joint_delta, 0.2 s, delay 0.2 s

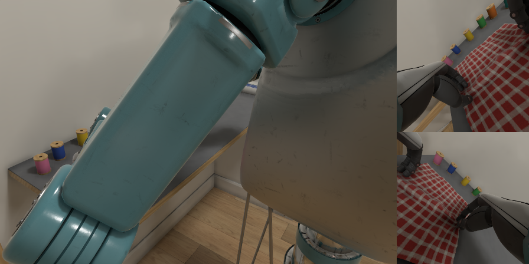R joints 56 -3 -87 70 16 -65 72, 478 99 37, 1 0 -100, 97 24 1, 0, tips 14 47 123, 21 54 125, 4 43 123. L joints 12 42 -36 107 6 -64 60, 440 284 16, 1 0 -100, -97 -24 -1, 22, tips 15 -27 125, 21 -64 125, 4 -62 125. Torso joints 361. Base. Camera -115 488 461, 63 -61 -47, -68 -73 3

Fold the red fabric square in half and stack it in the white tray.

R500500500499500500500500t506532481i498477489m502493495 L499506490502493504514491t500498499i500506500m500508500 B500500500
